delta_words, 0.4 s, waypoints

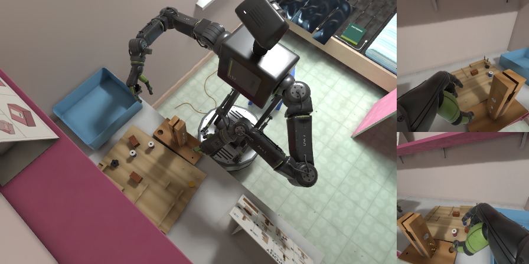R -237 1005 563, 43 71 -55, -66 -17 -73, 32, tips 15 14 124, 15 79 125, 6 43 74, -10 41 66, -21 39 60. L 11 1029 343, -43 86 28, 66 9 75, 42, tips 15 -7 124, 15 -86 125, 6 -43 74, -10 -40 66, -22 -39 60. Base. Camera 1261, 1 93 36, 100 -1 0

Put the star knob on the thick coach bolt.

R right 0 open 1t500500500i500500500m500500500r500500500l500500500 L right 0 close 1t500500501i500501500m500500499r500500500l500500500 B499501536
